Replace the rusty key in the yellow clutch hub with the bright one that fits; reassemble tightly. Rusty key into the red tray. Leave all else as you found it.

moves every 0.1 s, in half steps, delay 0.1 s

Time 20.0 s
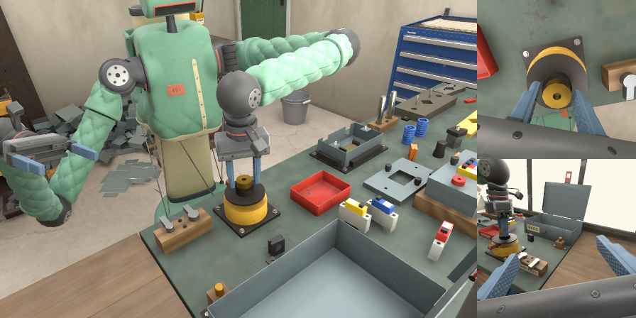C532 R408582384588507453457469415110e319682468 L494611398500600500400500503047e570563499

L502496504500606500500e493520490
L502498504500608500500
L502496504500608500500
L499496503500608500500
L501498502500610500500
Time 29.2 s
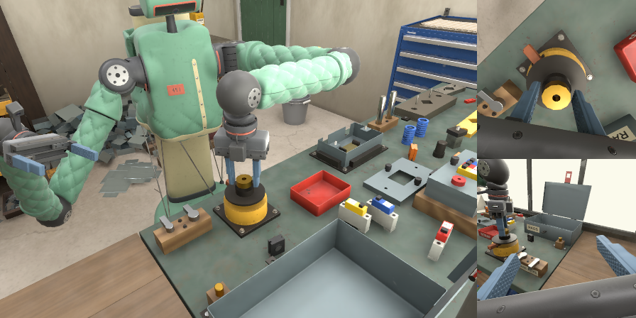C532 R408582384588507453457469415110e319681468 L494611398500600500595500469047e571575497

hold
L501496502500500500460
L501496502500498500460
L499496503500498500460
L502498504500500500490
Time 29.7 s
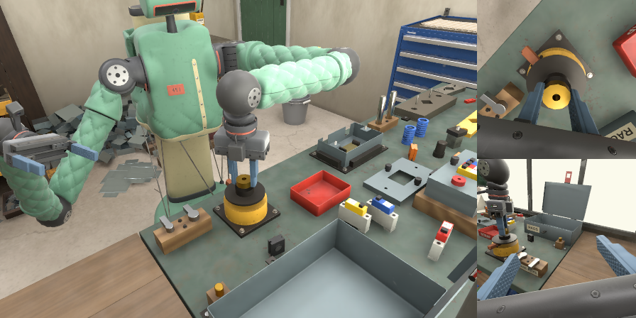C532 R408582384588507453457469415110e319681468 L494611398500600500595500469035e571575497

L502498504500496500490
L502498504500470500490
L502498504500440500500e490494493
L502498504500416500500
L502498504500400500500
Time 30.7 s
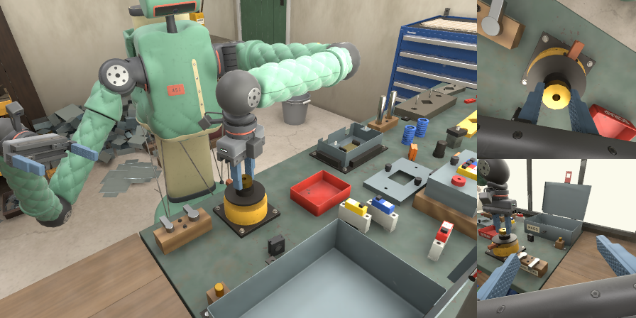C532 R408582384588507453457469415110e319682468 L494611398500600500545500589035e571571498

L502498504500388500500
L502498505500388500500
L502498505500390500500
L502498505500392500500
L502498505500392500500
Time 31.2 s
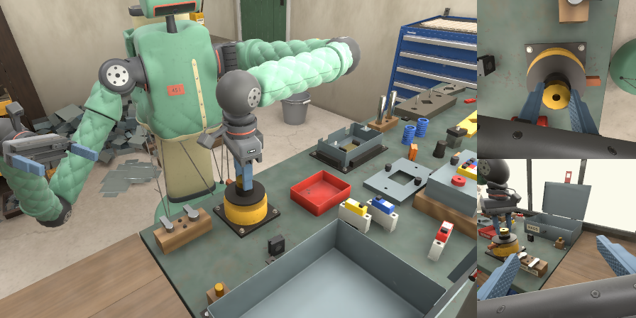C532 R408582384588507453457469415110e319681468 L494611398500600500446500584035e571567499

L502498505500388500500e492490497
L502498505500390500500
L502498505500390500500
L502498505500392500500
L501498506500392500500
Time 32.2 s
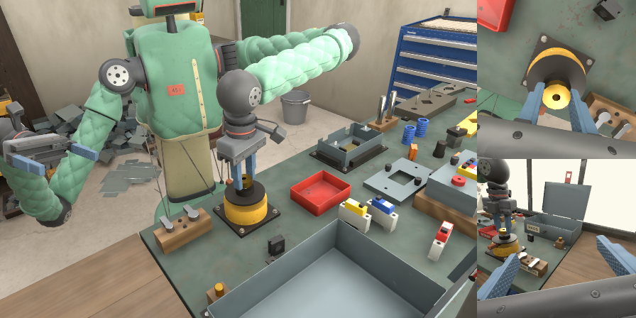C532 R408582384588507453457469415110e319682468 L494611398500600500452500412035e569557501

L501498506500390500500
L501498506500394500500e484482494
L500498504500408500500
L500498504500426500512
L500498504500458500500
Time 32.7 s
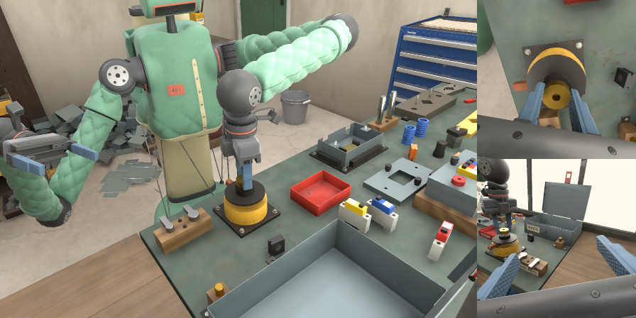C532 R408582385588507453457469415110e319682468 L494610398500600500539500408035e568551502

hold
hold
hold
hold
L501496502500530500500
L501496502500562500500
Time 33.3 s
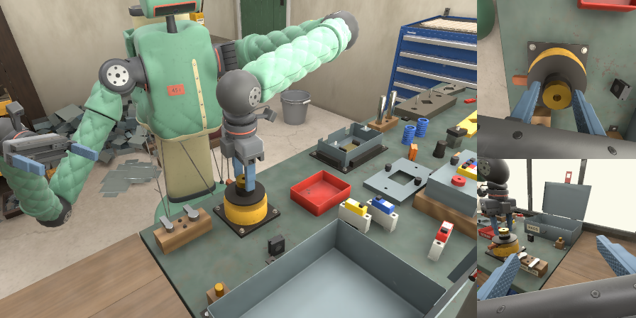C532 R408582384588507453457469415110e319682468 L494610398500600500536500407047e568551502

L502498504500584500500
L502498504500602500500
L502498504500608500500
L501496502500610500500
L501498502500610500500e494526487
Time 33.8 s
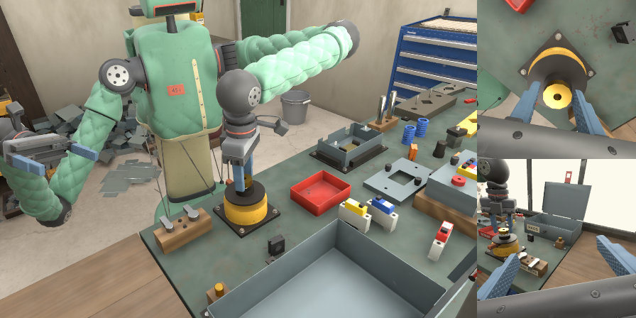C532 R408582384588507453457469415110e319682468 L494611398501600500446501416047e569558500

L499496503501608502500
L502496504500610500500
L502498504498610501500
L502498504498610501500
L501496502500608500500
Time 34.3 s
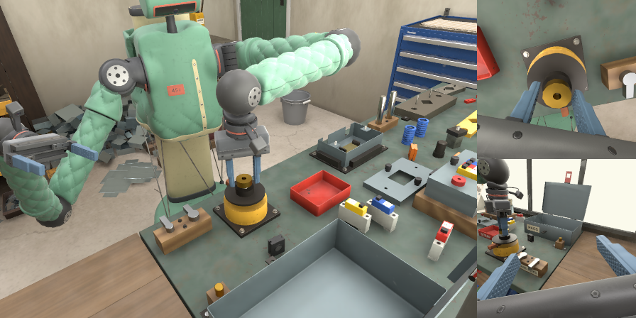C532 R408582384588507453457469415110e319682468 L494610398500600500400500504047e570563500

L501498502500608500500e492520488
L499498503500608500500
L502496504500608500500
L502496504500610500500
L501498502500610500500
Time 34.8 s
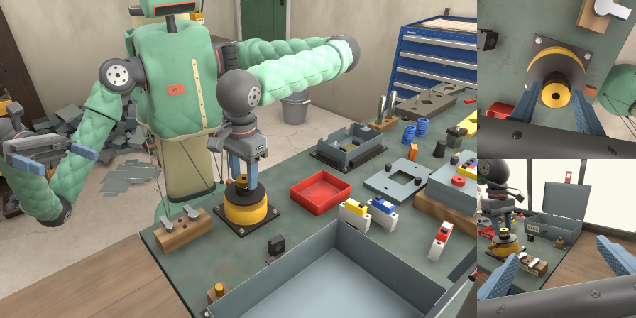C532 R408582384588507453457469415110e319681468 L494610398500600500453500588047e571567499

L499498503500610500500
L502498504500610500500
L502496504500610500500e491512491
L501496502500608500500
L501496502500606500500
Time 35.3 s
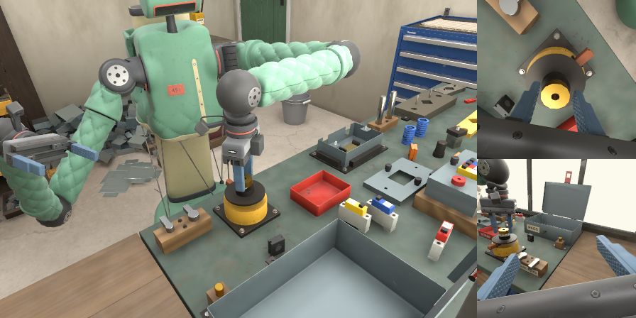C532 R408582384588507453457469415110e319682468 L494610398500600500553500585047e571570498

L502498504500592500500
L502498504500572500500
L501496502500540500500
L499496503500514500500
hold
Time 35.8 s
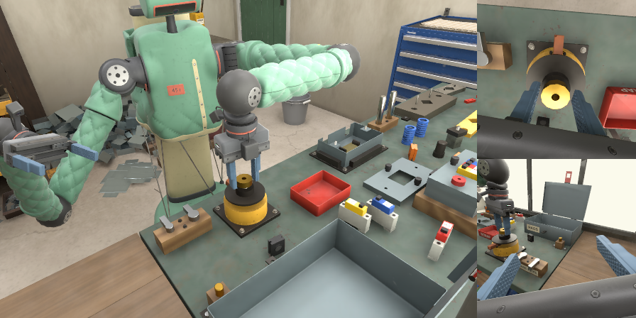C532 R408582384588507453457469415110e319682468 L494611398500600500589500545047e571572498

L502496504500500500460
L502496504500500500460
L501496502500500500460
L501498502500498500460
L502498504500498500490
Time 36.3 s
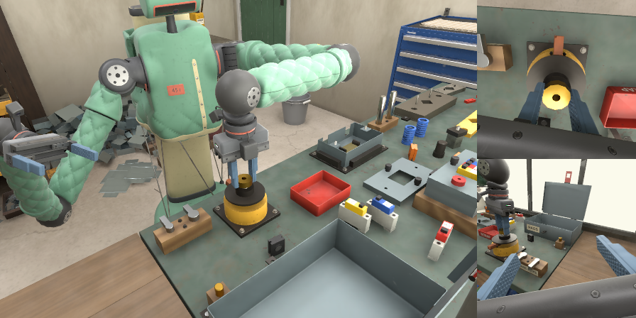C532 R408582384588507453457469415110e319682468 L494610398500600500589500545035e571572498

L502498504500500500490
L502498504500496500490
L502498504500470500500
L502496504500440500500
L503496503500416500500
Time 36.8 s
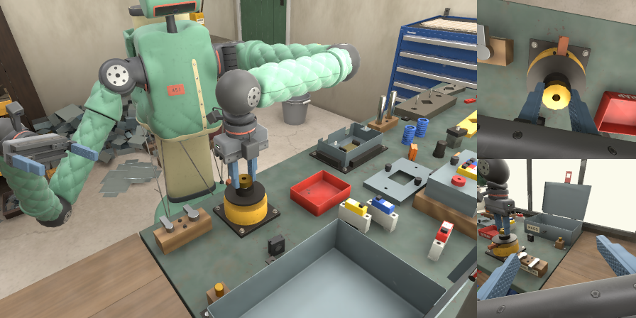C532 R408582384588507453457469415110e319682468 L494610398500600500577500564035e571572498

L503496503500398500500
L503496503500390500500e491490495
L503496503500390500500
L504496505500388500500
L504496505500388500500
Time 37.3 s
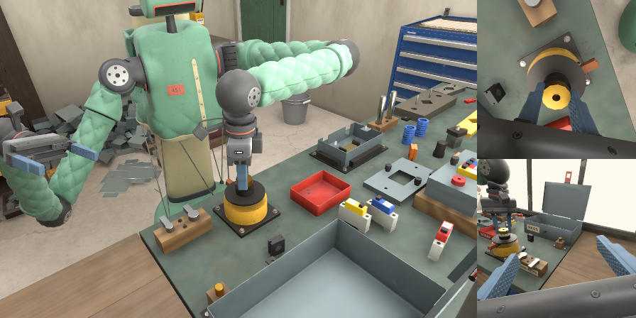C532 R408582384588507453457469415110e319681468 L494610398500600500488500599035e571568498

L504496505500388500500
L502496505500390500500
L502496505500390500500e489484494
L503496507500388500500
L503496507500390500500
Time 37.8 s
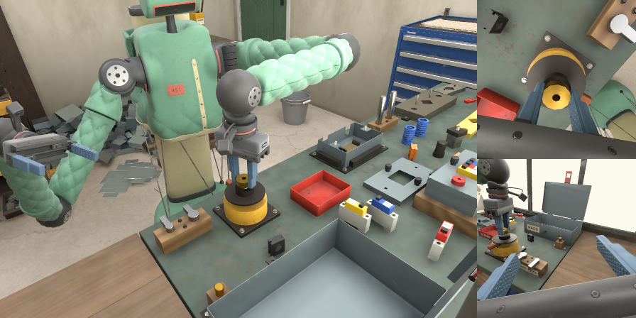C532 R408582384588507453457469415110e319681468 L494610398500600500407500538035e570563499

L503496507502392499500
L501496508502388499500
L501496508502390499500
L501496508502388499500
L501496506502388499500
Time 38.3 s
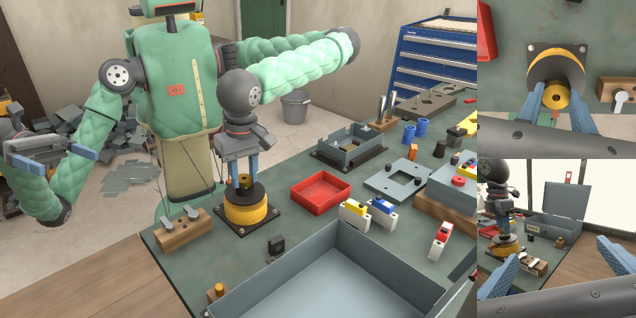C532 R408582384588507453457469415110e319681468 L494610398500600499420500440035e570559500

L501496506501388502500e486484493
L499496507501392502500
L501496506500390500500
L500496504502394499500
L500494504501406502500
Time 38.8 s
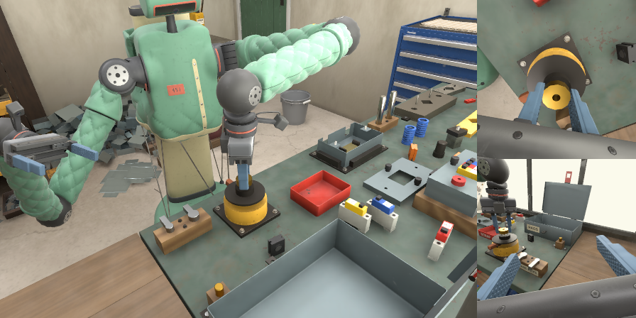C532 R408582385588507453457469415110e319681468 L494610398500600500511500401035e568553501

L500494504501424502500
L500494504500458500500
L499492503500488500500
L499492503500498500500
hold
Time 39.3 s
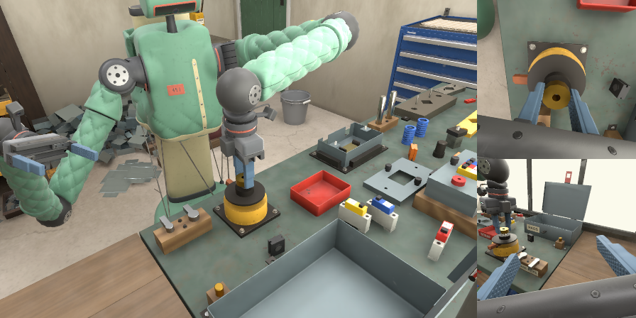C532 R408582384588507453457469415110e319681468 L494609398500600500545500411035e568551502

hold
R513496505503500503460 L500484504
R529496507507500506460 L500470504
R552496509511502510460 L502450504
R573498511516504517462e517460451 L507438506
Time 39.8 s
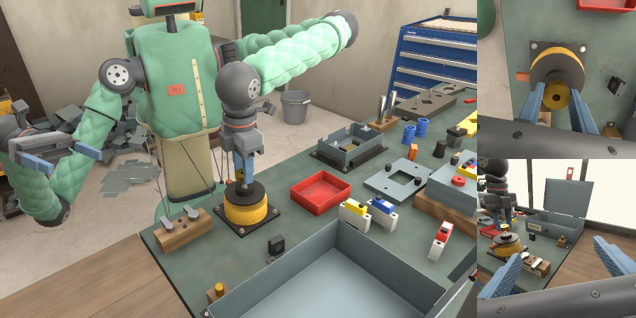C532 R414582385587513453458472414080e320678464 L494604398500600500545500411035e567548502

R590500514520504520500e529452439 L531438521495500498500
R600502517522504521500e540448434 L560446537489500494500
R602504518525504522500e551448433 L581464549486500493500
R600506517525504522500e564450436 L586480556486500493500
R596512514522506521500e570456442 L587488553485500491500
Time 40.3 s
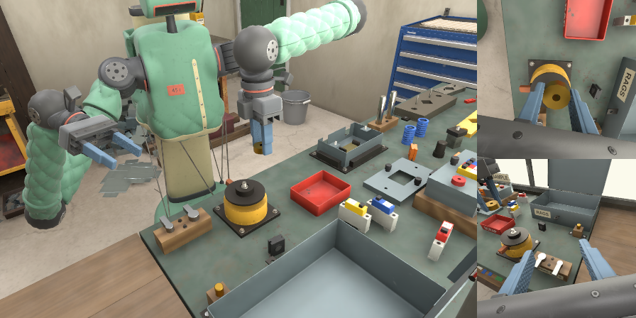C532 R440584389580540456459483410064e331663447 L510593408505599490545489411035e580542517

R596516514523506522500e578458445 L588488555485500491500e560498574
R595520516523506522500e585462451 L586488556485500491500
R595520516521506521500e588464456 L588486555483500492500
R597526516521508521500e590468462 L589486557483500492500
R595528516521508521500e595472468 L589488557485500491500
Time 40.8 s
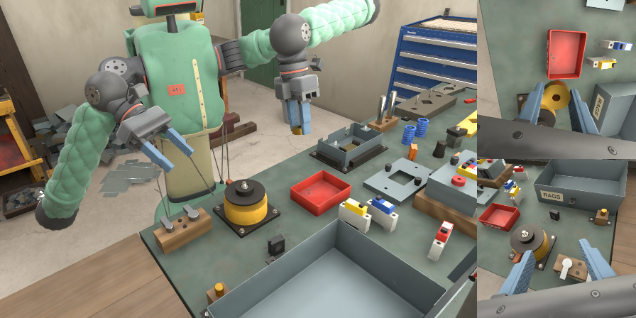C532 R467591392567564462456493411064e354652434 L534590423513596475543472414035e597542542

R593530517521508521500e592468472 L589488557485500491500
R589532517519510522500e564450471 L585488554485500491500
R581532514518510520500e549440472 L585486554485500491500
R569528513516508517500e537442475 L585484554485500491500
R551522510512504512500e528460483 L580486552485500491500
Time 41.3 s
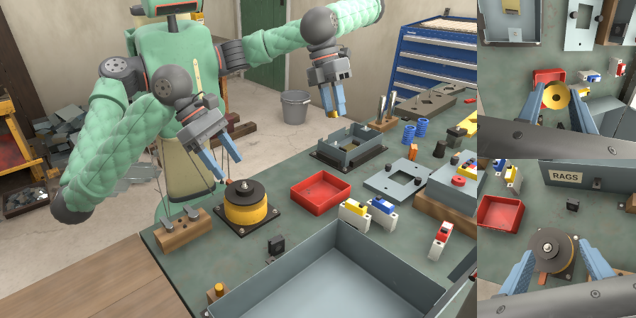C532 R491601396549582470449499414064e371638426 L559588438521590462540456419035e610547569

R528510505505502506500e513472490 L568488544488500492500
R509502500503502501500e505486496 L544490530491500495500
R498500501e502498499 L526492519494498496500
L510494508
hold
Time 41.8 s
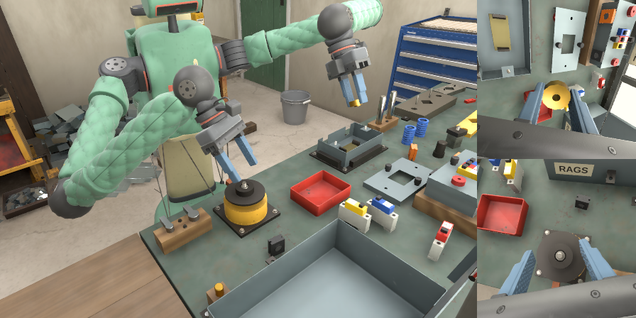C532 R495603397546584472447500415064e372633424 L571586445525586455538449423035e614552582

hold
hold
hold
hold
R496494502
R495494502 L494494501
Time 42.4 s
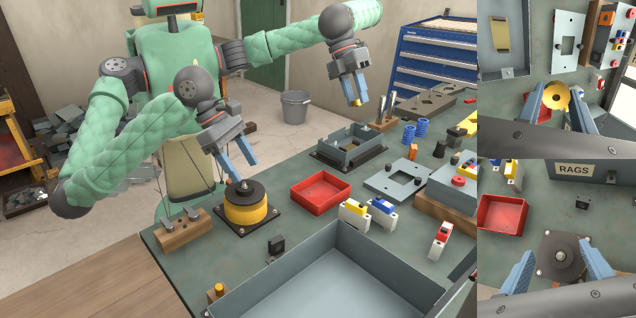C532 R496602397546584472448500415064e372633424 L571586445525586455538449423035e614552582

R495494502 L494494501
hold
L496496502
hold
R498500501
R496510502
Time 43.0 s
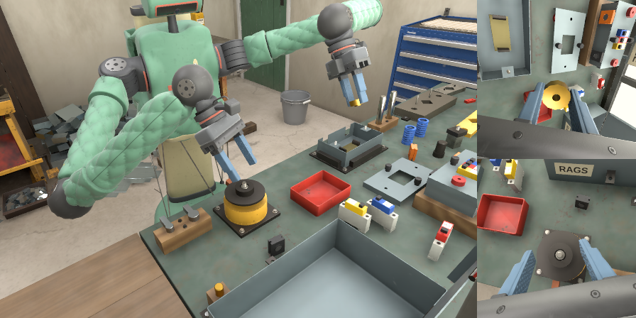C532 R495602397546584472448500415064e372633424 L571586445525586455538449423035e614552582

R496522502
R498538501
R498546501
R497540499500500500500
R497526499
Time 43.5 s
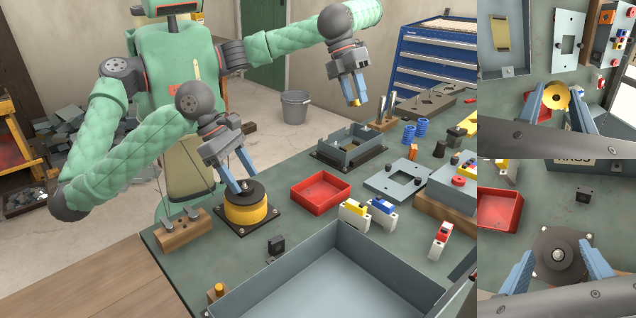C532 R495612397546584472448500415064e369639426 L571586445525586455538449423035e614552582

R498512501
R496500502
R496496502500500500460
R498498501500500500460
R498498501500500500460
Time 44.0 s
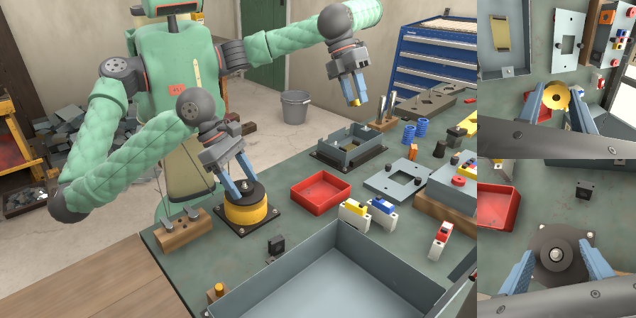C532 R495614397546584472448500415047e368640427 L571586445525586455538449423035e614552582

R498496501500500500460
R496496502500500500490
R496496502500500500490
R496496502500500500490
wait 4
R498484501
R498470501
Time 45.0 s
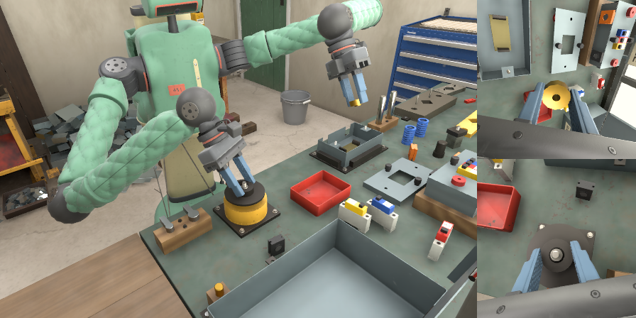C532 R495614397545585472448500415040e368639426 L571586445525586455538449423035e614552582

R496454502
R495444498e523478492
R487442482
R478448460
R466472434
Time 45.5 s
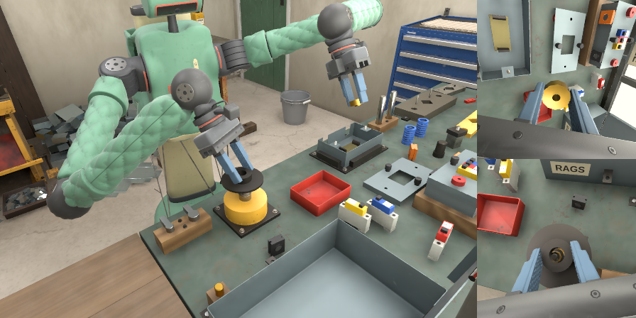C532 R493601392545585472448500415040e370632424 L571586445525586455538449423035e614551582

R459492418
R455504410
R455510410
R460534426
R468558444e482534513
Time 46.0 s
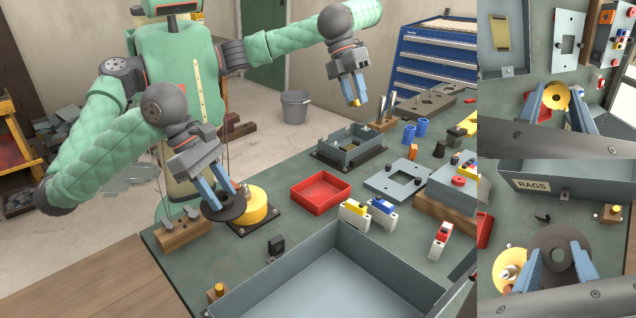C532 R483605369545585472448500415040e362630424 L571586445525586455538449423035e614552582

R482574469
R491574491
R496554502
R496532502
R496508502
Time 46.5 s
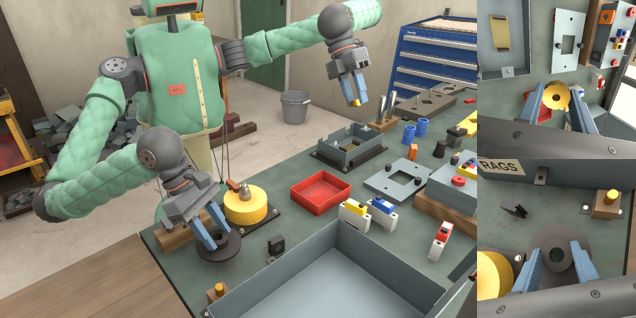C532 R480622364545585472448500415040e358639427 L571586445525586455538449423035e614552582

hold
R499494503
hold
hold
hold
R496502502
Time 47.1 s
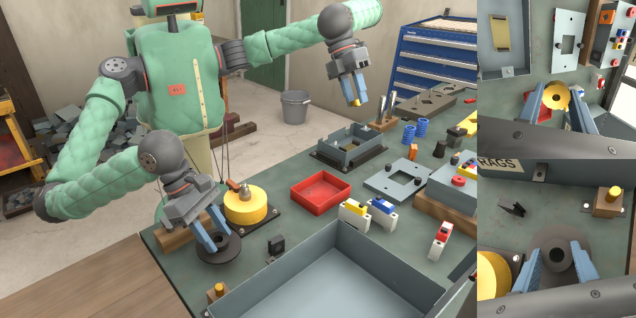C532 R481623365545585472448500415040e358639428 L571586445525586455538449423035e614552582

R496512502
R496522502
R498526501
R498522501
R497514503
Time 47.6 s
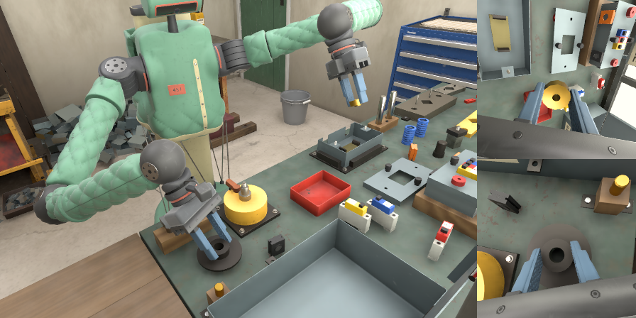C532 R481629364545585472448500415040e356642429 L571586445525586455538449423035e614552582

R497504503
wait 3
R498496501
hold
hold
R498500501500500500522
hold
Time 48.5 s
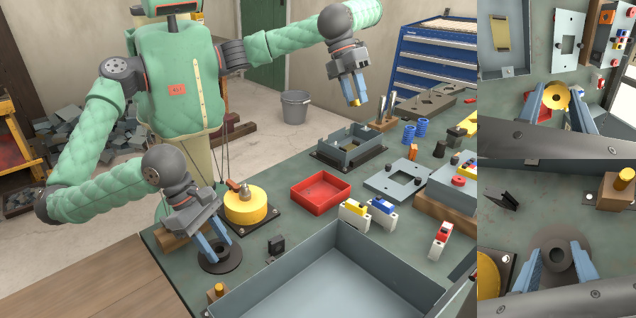C532 R481630365546584472448500415040e356643429 L571586445525586455538449423035e614552582

hold
hold
R498494501
R498484501
R499468503
R500444509e524482489
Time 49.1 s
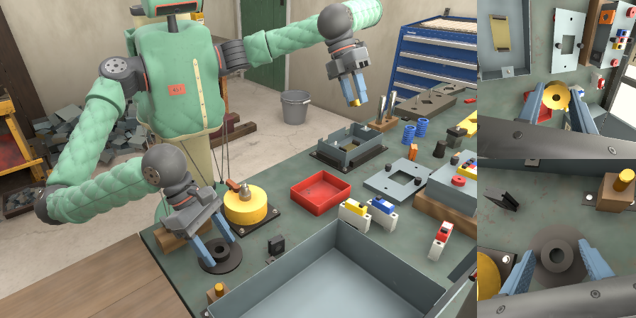C532 R481629364545585472448500415062e356641429 L571586445525586455538449423035e614552582

R500420515e528472485
R504404524500502500500
R506406537500506500474
R513432562501516502500
R518460584504524505500
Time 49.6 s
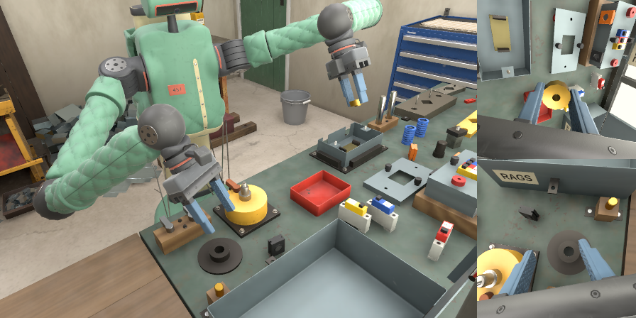C532 R482607372544585470444500417062e362632424 L571586445525586455538449423035e614552582

R520486594504528505500e525486493
R519500597504530505500e501460488
R517508596504530505500e486434484
R514506584504526505500e488422483
R509504559505518502500e492438488
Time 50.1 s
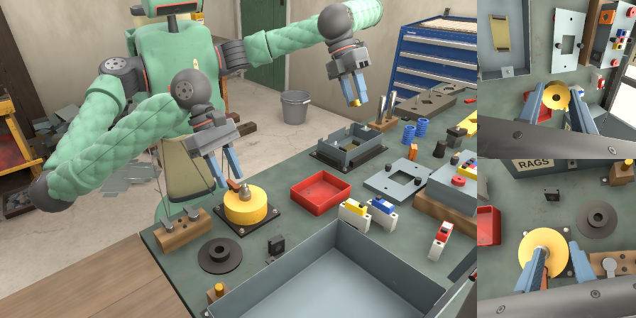C532 R488606397531587463424499435036e362618421 L571586445525586455538449423035e614551582

R506502537503512501500e504468494
R501502517503506501500
hold
hold
hold
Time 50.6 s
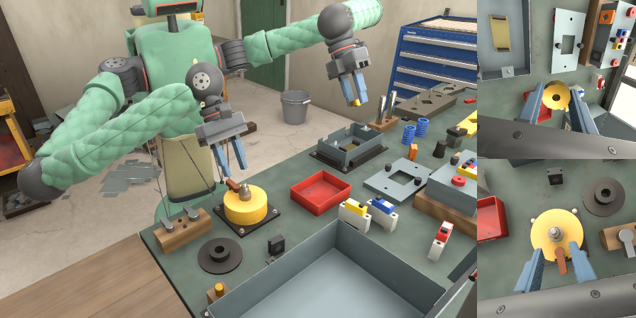C532 R489607404527589462419499441036e362614420 L571586445525586455538449423035e614551582

R499508503
R499522503
R496538502
R496546502499502498500
R498544501
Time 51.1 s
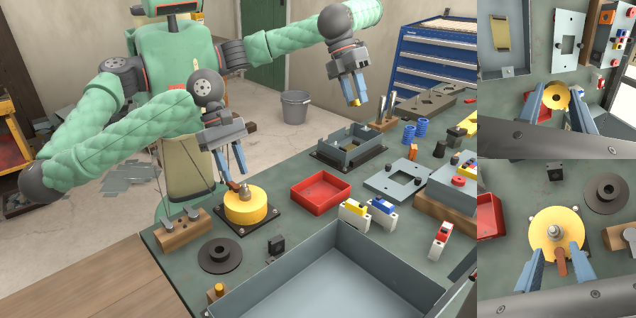C532 R490613404527589462419500441036e360618421 L571586445525586455538449423035e614551582

R498528501
R496512502
hold
hold
R498498501500500500464
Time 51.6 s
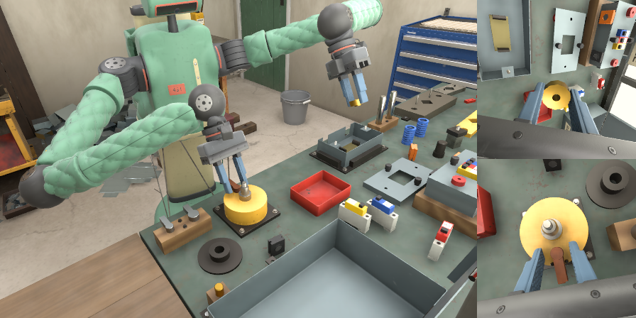C532 R489619404527588462419500442036e359621422 L571586445525586455538449423035e614551582

hold
hold
hold
hold
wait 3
R498486501
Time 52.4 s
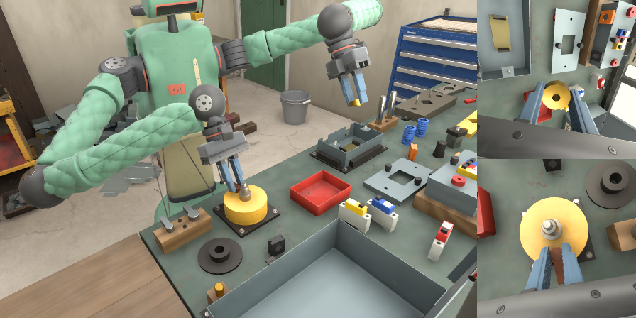C532 R490619404527588462419500442017e359621422 L571586445525586455538449423035e614551582

R499474503
R497456503
R497440503
R499430503
R506424504e515448489
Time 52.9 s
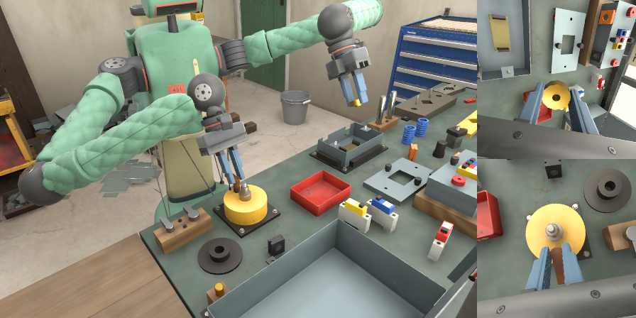C532 R490609404527588462419500442017e362615420 L571586445525586455538449423035e614551582

R540444506496496495500e530446489
R579472506490490492500e553472491
R601492505486488489500e573498496
R605496505488488488500e576510499 L497498499
R607498509487488486500e580512502
